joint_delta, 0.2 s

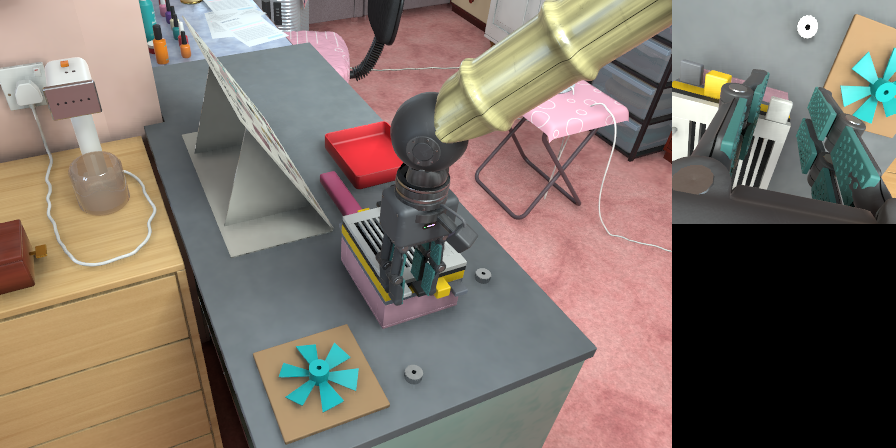R joints 155 3 19 114 -15 -43 50, 642 -74 133, 0 1 -100, 38 92 1, 37. Torso joints 506. Base. Camera 331 394 705, 52 -55 -65, -71 -70 2

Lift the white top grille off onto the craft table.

R488495496506498520500500 B500500500
